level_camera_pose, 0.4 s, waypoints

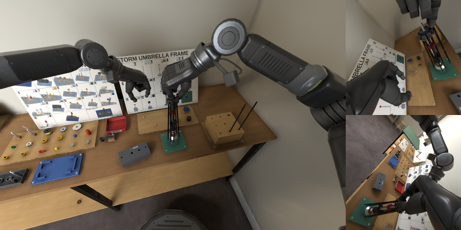R 1 300 337, -11 98 19, -98 -7 -18, 0, tips 15 36 125, 17 50 125, 6 44 66, -10 41 59, -22 40 54. L -129 369 428, 0 100 0, -83 0 -55, 20, tips 15 -22 124, 15 -71 125, 6 -44 75, -10 -41 66, -21 -39 59. Base. Head 1 44. Camera 592, 0 75 67, 100 0 0
R500575334489598519402493482000t500500500i500500500m500500500r500500500l500500500 L468592357500600500417500445020t500500500i500500500m500500500r500500500l500500500 B500500500 E500500

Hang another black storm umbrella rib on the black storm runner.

R500575336t501509497i501496499r500500501 Lt500501500m500501500 E499500
